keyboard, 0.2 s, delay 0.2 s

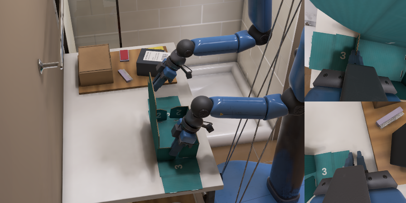R -25 1157 1476, -59 81 -7, -11 0 99, 14. L 43 1163 1098, -43 90 -5, -13 0 99, 2. Base. Camera 2057, -2 64 77, 100 3 0

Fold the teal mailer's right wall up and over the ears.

L> s2 i3 x2
